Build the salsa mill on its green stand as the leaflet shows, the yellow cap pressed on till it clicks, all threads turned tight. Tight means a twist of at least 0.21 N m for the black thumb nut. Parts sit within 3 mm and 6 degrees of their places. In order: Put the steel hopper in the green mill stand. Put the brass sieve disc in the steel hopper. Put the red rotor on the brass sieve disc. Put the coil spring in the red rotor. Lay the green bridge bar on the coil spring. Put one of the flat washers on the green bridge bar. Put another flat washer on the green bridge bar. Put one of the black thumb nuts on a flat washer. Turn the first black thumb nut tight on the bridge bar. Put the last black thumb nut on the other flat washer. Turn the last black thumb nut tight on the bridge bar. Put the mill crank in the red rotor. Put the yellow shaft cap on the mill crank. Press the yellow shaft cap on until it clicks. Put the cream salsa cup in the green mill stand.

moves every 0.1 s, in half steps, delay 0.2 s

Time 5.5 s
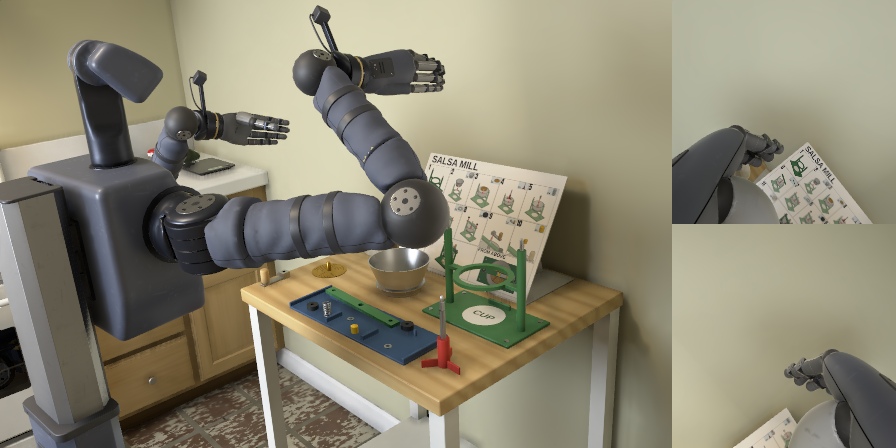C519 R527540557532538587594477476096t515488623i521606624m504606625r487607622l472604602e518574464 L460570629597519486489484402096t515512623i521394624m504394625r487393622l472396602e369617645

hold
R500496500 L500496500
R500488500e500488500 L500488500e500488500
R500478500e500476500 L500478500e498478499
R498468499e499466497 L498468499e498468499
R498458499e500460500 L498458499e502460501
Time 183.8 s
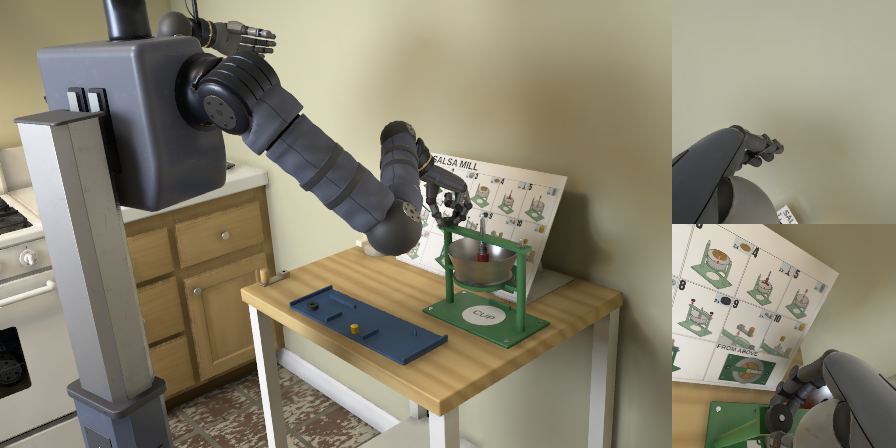C519 R549622592500600500599500517017t510531624i524563625m506563624r490542557l478541551e514595510 L457522653598519499502484401096t515512623i521394624m504394625r487393622l472396602e364568656

R499498502500534500500t516529488r500501499l500501500
R499498502500538500500
R499498502500534500500t518529488i498485494m499488494
R499498502500520500500
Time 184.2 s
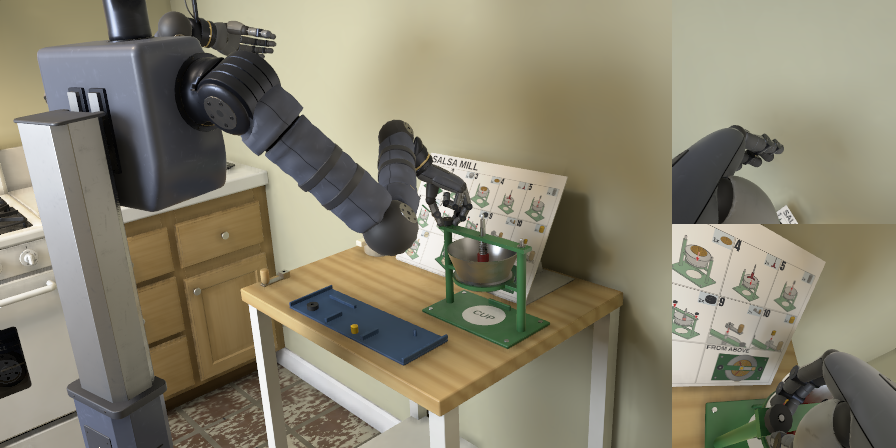C519 R549622592500600500600500495017t509531623i523563625m507563625r490543556l478542551e512597515 L457522653598519499502484401096t515512623i521394624m504394625r487393622l472396602e364568656

Rt520529488m499487494
R499498502500504500500
hold
Rt513523492i497489496m499491496
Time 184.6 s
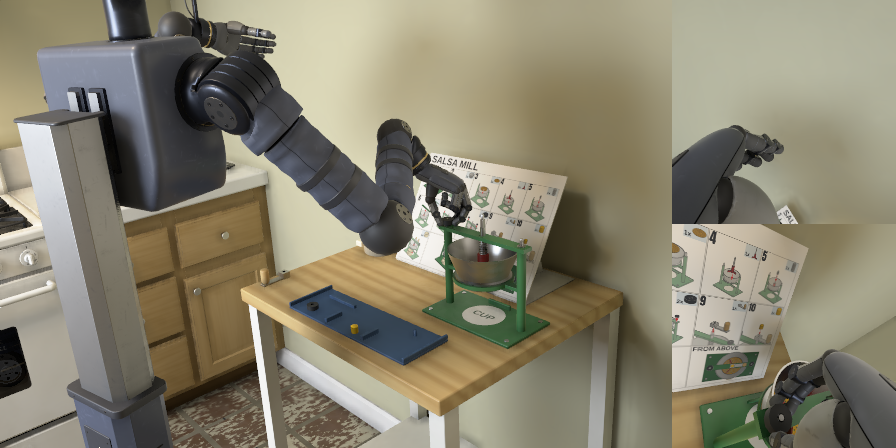C519 R549622592500600500599500490017t510531624i525562625m507563624r490543556l478542551e511597518 L457522653598519499502484401096t515512623i521394624m504394625r487393622l472396602e364568656

Rt506508498i499496499m499497499
Rt500499500i500501500m500501500
Rt501498500i500502500m500502500
Rt502497500i500504500m500503500
Rt502496500i500504500m500504500
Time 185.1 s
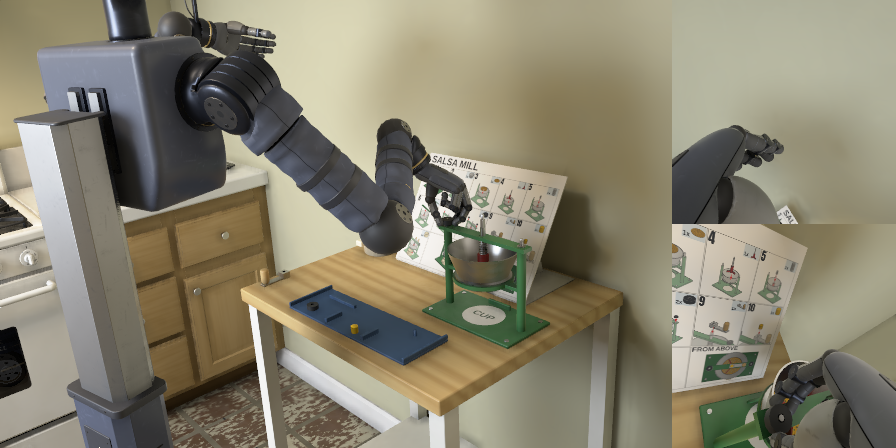C519 R549622592500600500599500489021t508529624i525564625m507565625r490543556l478542551e511597518 L457522653598519499502484401096t515512623i521394624m504394625r487393622l472396602e364568656

Rt504492500i500507500m500507500r500498504l501498503
Rt505493500i499505500m500505500r500499504l500499503
Rt504496500r500498507l500499504
Rl500499502
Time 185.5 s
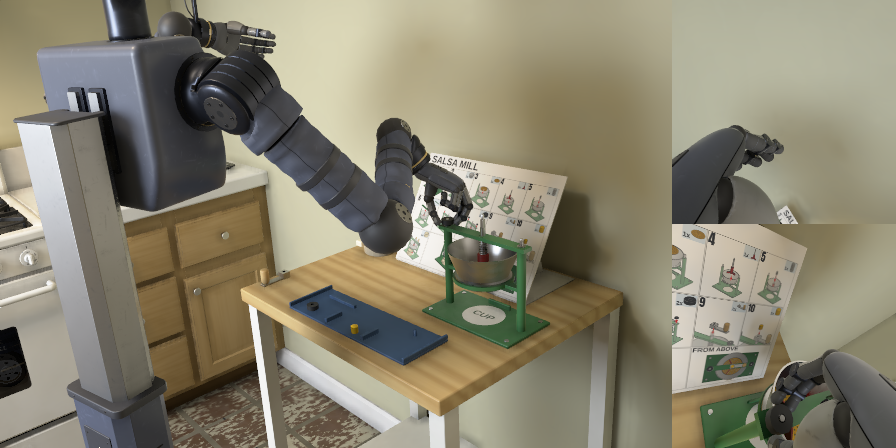C519 R549622592500600500599500489034t512522624i525570625m507572625r490541559l478541553e511597518 L457522653598519499502484401096t515512623i521394624m504394625r487393622l472396602e364568656

Rt501501501r500500504l501498504
Rt501501501r500500502
Rm500500501r500500502l501499504
Ri500501500r500500502l500500502
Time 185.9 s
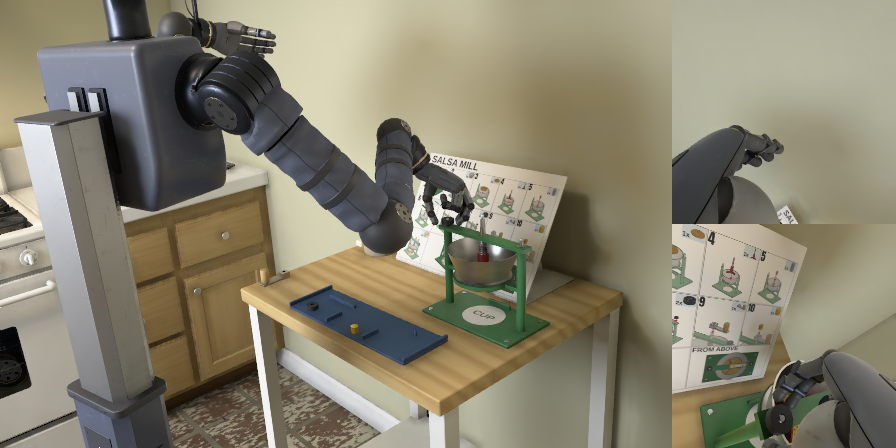C519 R549622592500600500599500489036t514521624i524571625m507572625r490541563l478539557e511597518 L457522653598519499502484401096t515512623i521394624m504394625r487393622l472396602e364568656

Rr500500502
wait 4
R501500498
hold
hold
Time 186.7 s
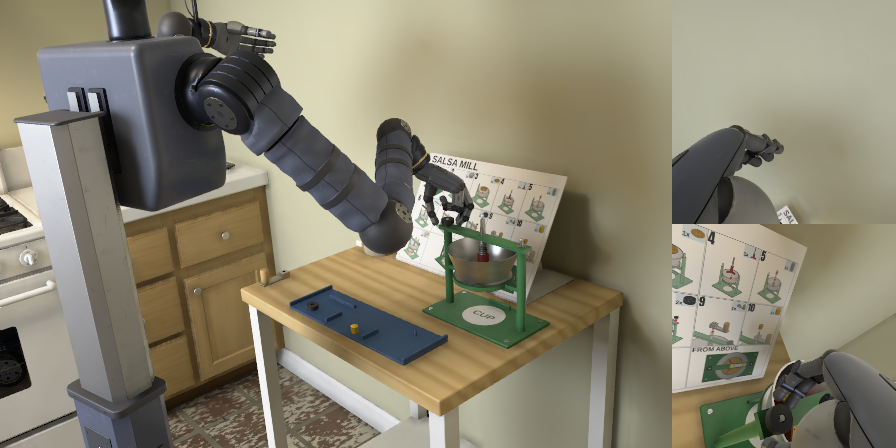C519 R549622592500600500599500489035t515522625i524572625m507572626r490541566l478539559e511597518 L457522653598519499502484401096t515512623i521394624m504394625r487393622l472396602e364568656

hold
R498476499e512490503
R500450500
R500432500
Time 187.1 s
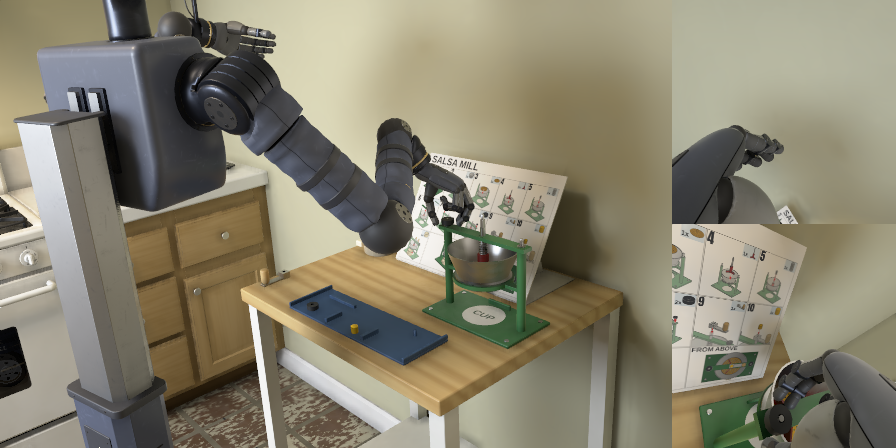C519 R549619592500600500599500489035t515522625i524572625m507572626r490541566l478539559e512597518 L457522653598519499502484401096t515512623i521394624m504394625r487393622l472396602e364568656

R499424502e533464515
R500420504500498500500e580408495
R502422501e599370481
R504434493499502502500e576378483
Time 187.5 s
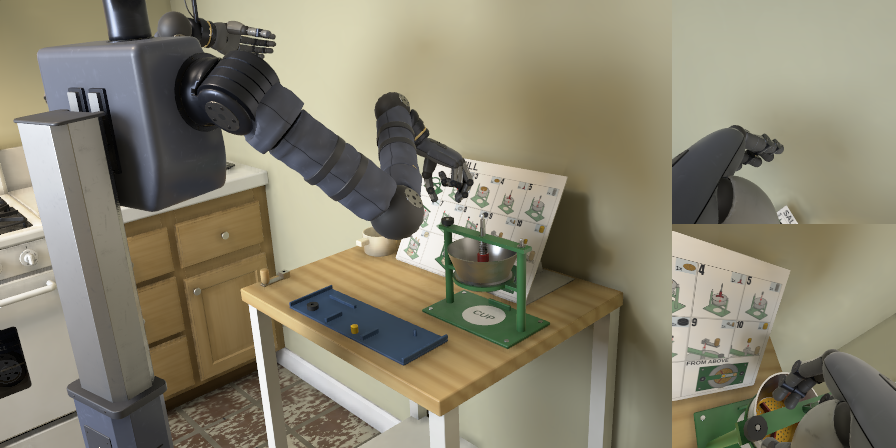C519 R549602593501600500599499490035t515522625i524572625m507572626r490541566l478539559e522586520 L457522653598519499502484401096t515512623i521394624m504394625r487393622l472396602e364568656

R500448496e546412493
R499462497e525444497
R498476499e514464499
R499488502
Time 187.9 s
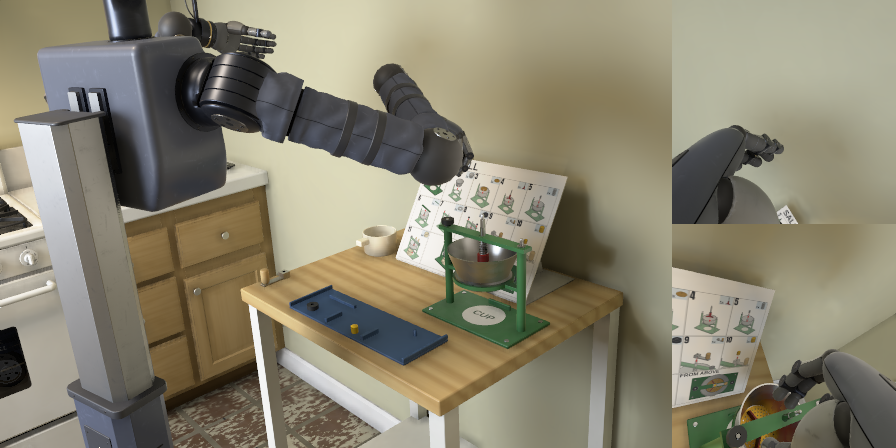C519 R549592592500600500599500489035t515522625i524572625m507572626r490541566l478539559e534566517 L457522653598519499502484401096t515512623i521394624m504394625r487393622l472396602e364568656

hold
hold
hold
hold
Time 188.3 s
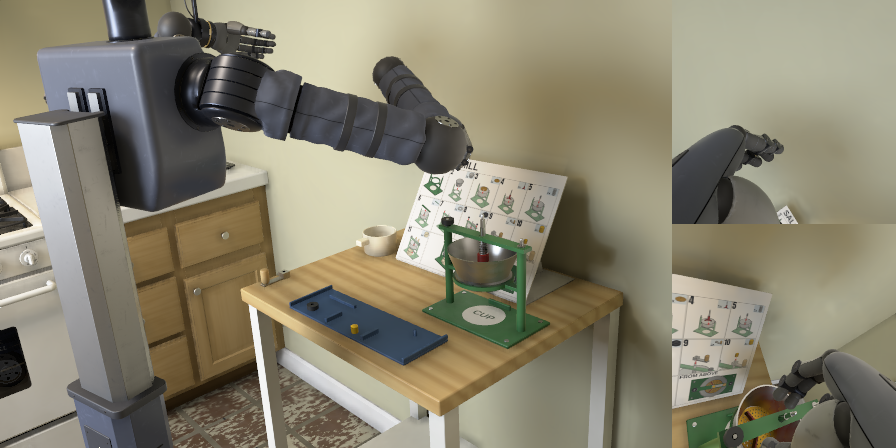C519 R549591592500600500599500489035t515522625i524572625m507572626r490541566l478539559e535564517 L457522653598519499502484401096t515512623i521394624m504394625r487393622l472396602e364568656

hold
R494504501499494502500
R489514503498486508500
R483522504499476513500e496514483
R478528505501464517500e491524476
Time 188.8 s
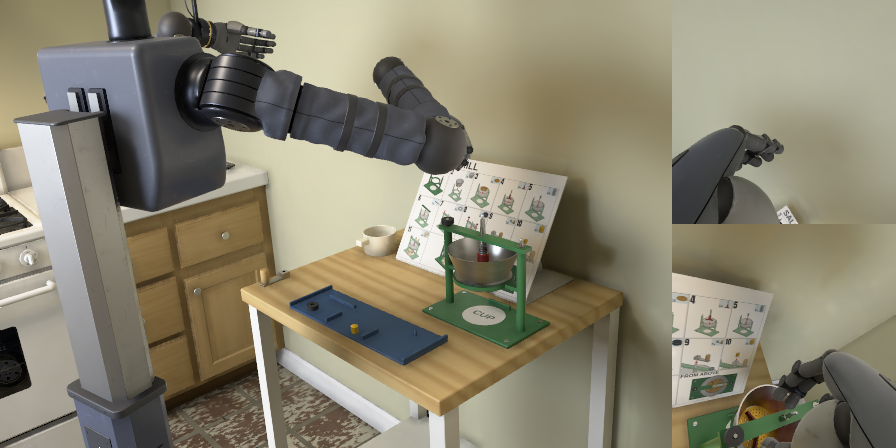C519 R548592592499600500600501492035t515522625i524572625m507572626r490541566l478539559e535564517 L457522653598519499502484401096t515512623i521394624m504394625r487393622l472396602e364568656

R470532507502454520500e488528469
R465534507505446519500e487528464
R461532506508440517500e485528456
R457526504514436516500e483530452
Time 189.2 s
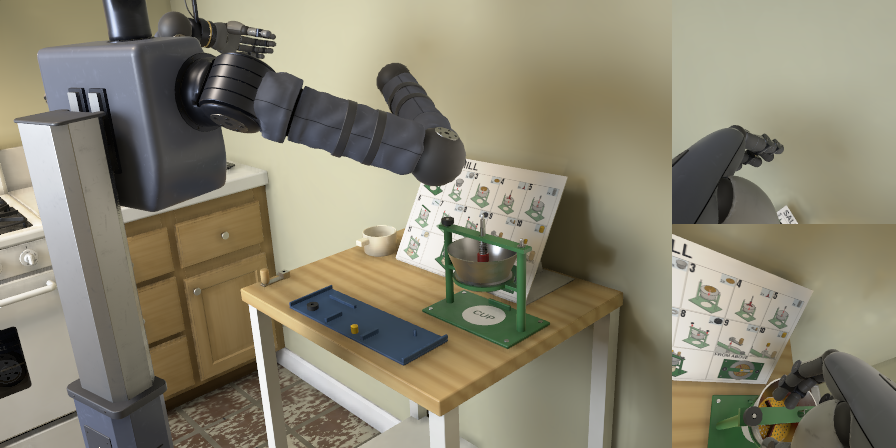C519 R542598594486599498597515521035t515522625i524572625m507572626r490541566l478539559e532570511 L457522653598519499502484401096t515512623i521394624m504394625r487393622l472396602e364568656

R458518503519432512500e480528448
R461512502523432505500e478524444
R465502500529434499500e476520443
R469492497533438492500e477514441
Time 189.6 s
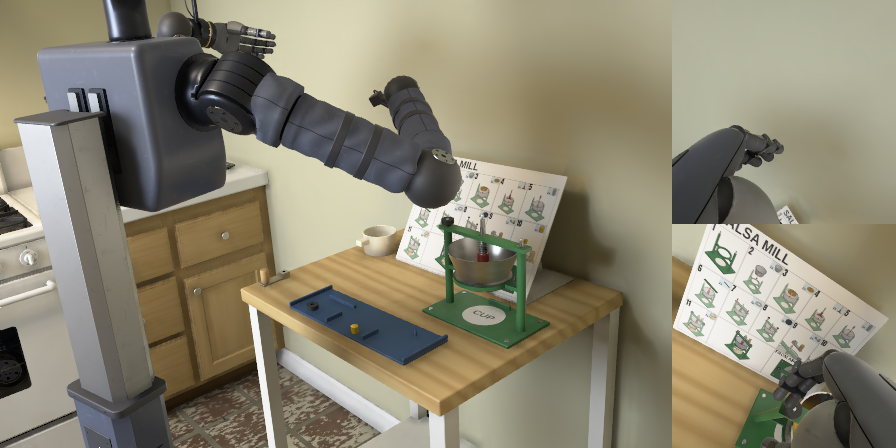C519 R533604595477597499573518566035t515522625i524572625m507572626r490541566l478539559e528576500 L457522653598519499502484401096t515512623i521394624m504394625r487393622l472396602e364568656

R476484497534444486500e476512443
R483478497535452482500e477508446
R489474495534460479500e479502450
R491470495534466476500e481500455
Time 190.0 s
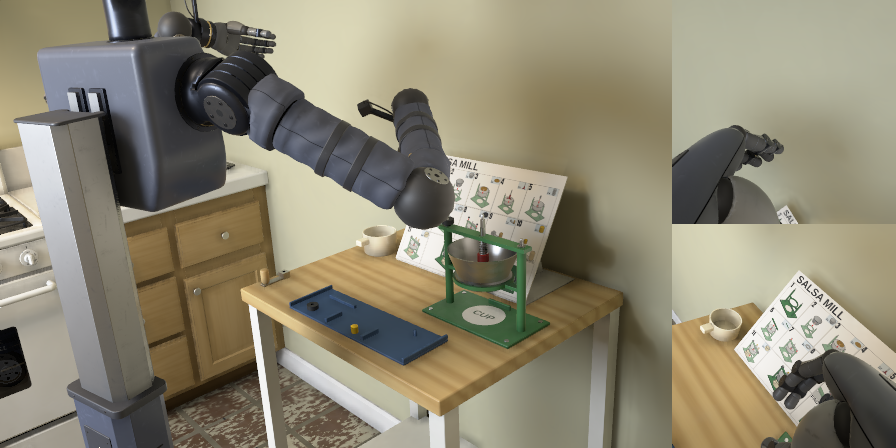C519 R527601595483597516532490594035t515522625i524572625m507572626r490541566l478539559e523578487 L457522653598519499502484401096t515512623i521394624m504394625r487393622l472396602e364568656

R496470495531472477500e482498461
R500474496525480478500e487496468
R502478497520486482500e490496475
R502482497516490486500e493496481
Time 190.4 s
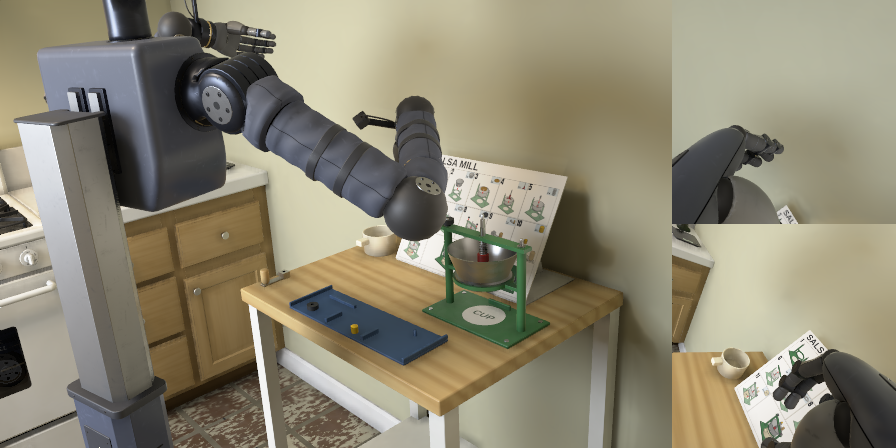C519 R526594595495593535508465593035t515522625i524572625m507572626r490541566l478539559e519578479 L457522653598519499502484401096t515512623i521394624m504394625r487393622l472396602e364568656

R501488498508494491500e495498490
hold
R498500499501500498500
hold
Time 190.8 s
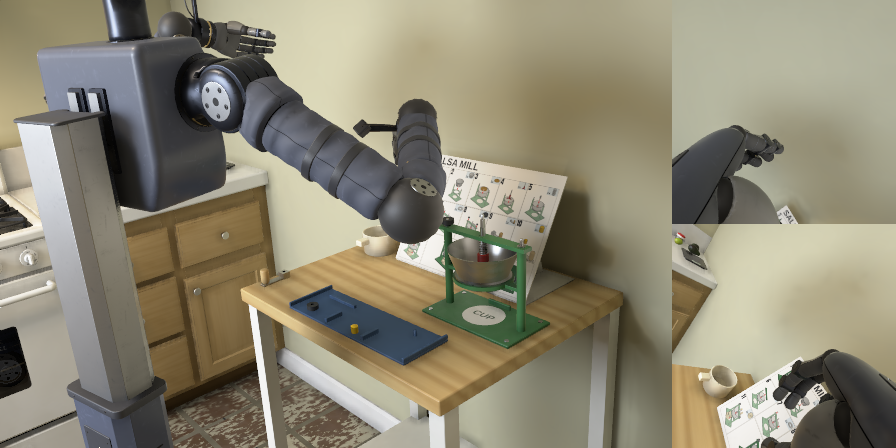C519 R527591595500591542500458591035t515522625i524572625m507572626r490541566l478539559e518577476 L457522653598519499502484401096t515512623i521394624m504394625r487393622l472396602e364568656

R500500500
Rt500498500i500501501m500501500
R490510501497496501500t500490500i500509501m500509500
R473524502494492501500i500509500
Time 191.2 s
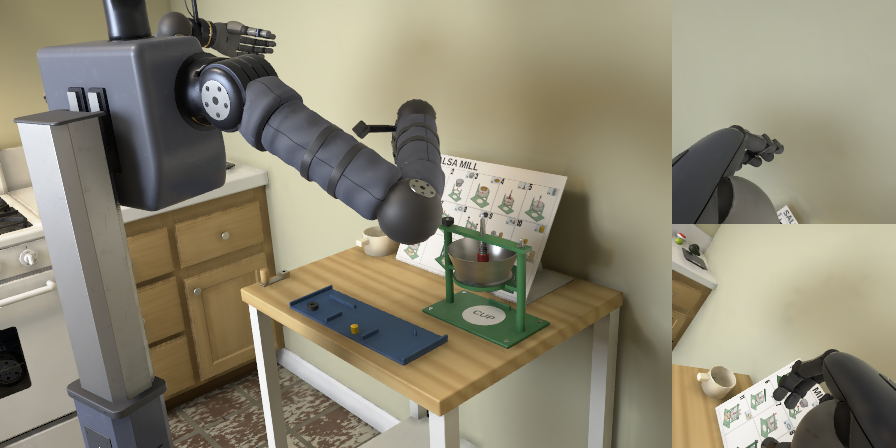C519 R527591594501591542500458591036t515522625i524572625m507572626r490541566l478539559e518577476 L457522653598519499502484401096t515512623i521394624m504394625r487393622l472396602e364568656

R456542503491486499500
R441556504488482500500
R433564506487480499500
R429566505485480498500
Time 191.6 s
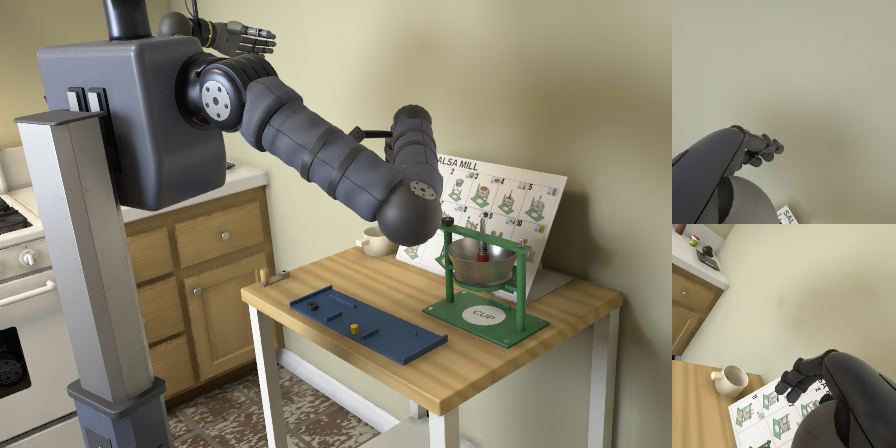C519 R519598595497593537493463592054t515513625i524581625m507581626r490541566l478539559e517580478 L457522653598519499502484401096t515512623i521394624m504394625r487393622l472396602e364568656

R430568504485478498500
R430570504485478498500
R430570506486480496500
R431572505486480496500
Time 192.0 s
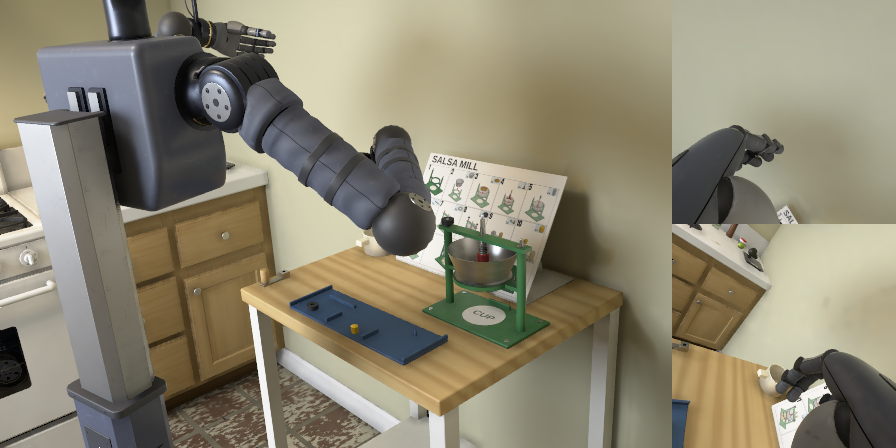C519 R502615596493597525476474594054t515512625i524581625m507581626r490541566l478539559e515586483 L457522653598519499502484401096t515512623i521394624m504394625r487393622l472396602e364568656

R431572505486478496500
R431572505487478494500
R434574504487478494500
R437576503487480494500
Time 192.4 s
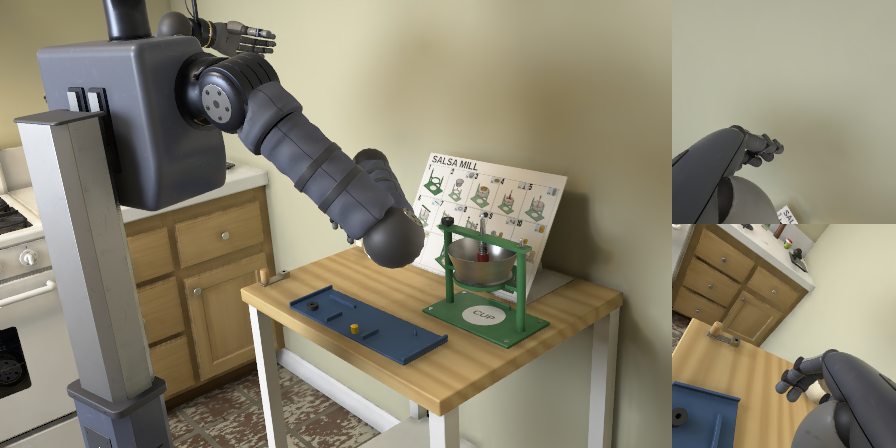C519 R487632596494599513460486590054t515512625i524581625m507581626r490541566l478539559e511594491 L457522653598519499502484401096t515512623i521394624m504394625r487393622l472396602e364568656

R441572504487480494500
R449568504490482494500
R463560503491484495500
R476552501493488496500
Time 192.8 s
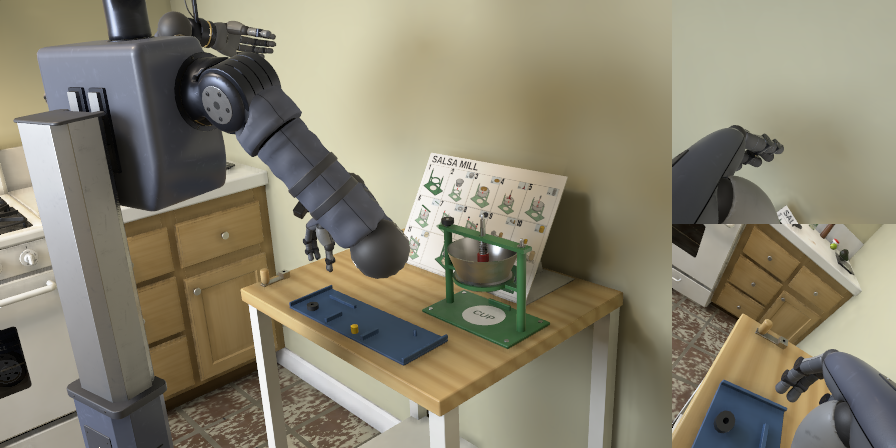C519 R474648597497600503446496584054t515512625i524581625m507581626r490541566l478539559e505601499 L457522653598519499502484401096t515512623i521394624m504394625r487393622l472396602e364568656

R487540502497494498500
R496528500498498499500e486510503
R498514499
hold
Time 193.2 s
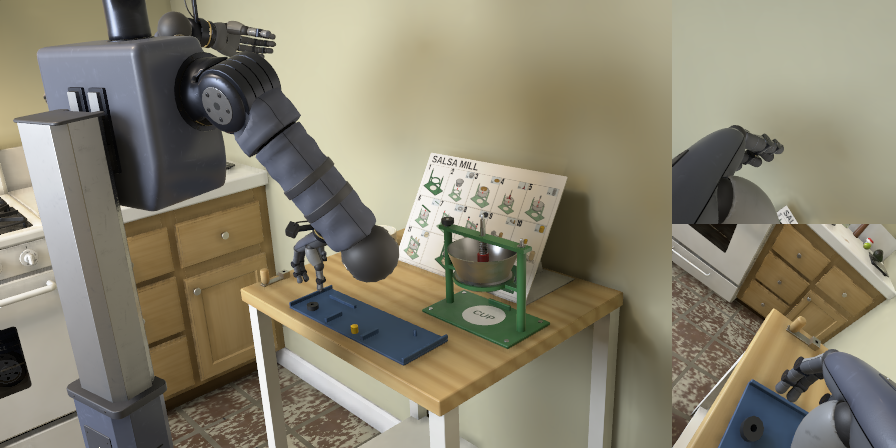C519 R471657597499600499441500581054t515512625i524581625m507581626r490541566l478539559e502603502 L457522653598519499502484401096t515512623i521394624m504394625r487393622l472396602e364568656

R500500500
hold
Rt500502500i500498500m500498500
R500514500t500506500i500495500m500494500
R501532498501498498500
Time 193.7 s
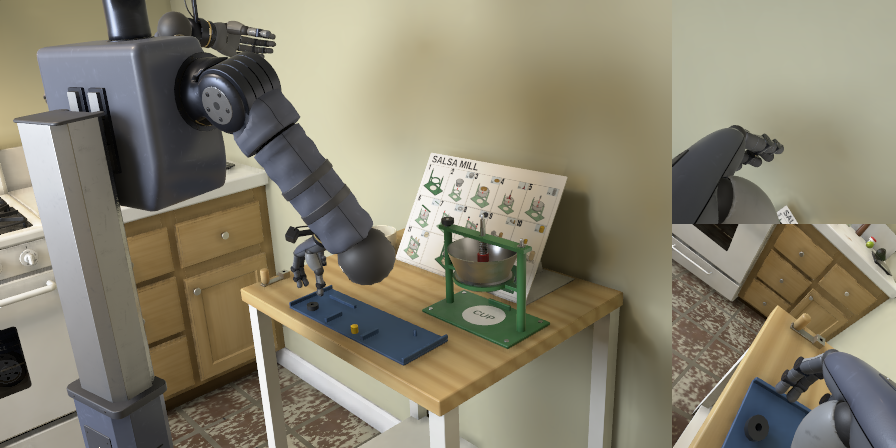C519 R471658597499600499441500581054t515512625i524581625m507581626r490541566l478539559e502604502 L457522653598519499502484401096t515512623i521394624m504394625r487393622l472396602e364568656

R499542497t500505500i500495500m500494500
R498544499t500504500i500495500m500494500
R498536499t500504500i500495500m500494500
R500522500t500504500i500495500m500494500
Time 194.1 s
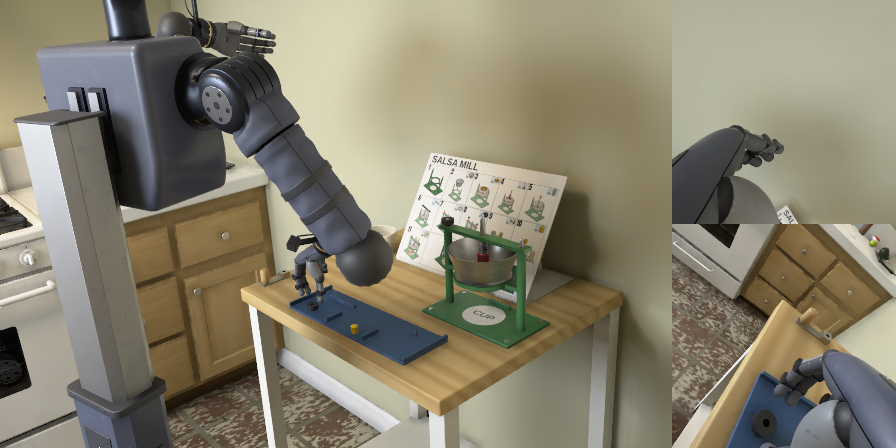C519 R471665597500600500441500580042t515518625i524576625m507574626r490541566l478539559e500605502 L457522653598519499502484401096t515512623i521394624m504394625r487393622l472396602e364568656

R501510498t500504500i500495500m500494500
R500504500t500505500i500495500m500494500
Rt500505500i500495500m500494500
Rt500505500i500495500m500494500
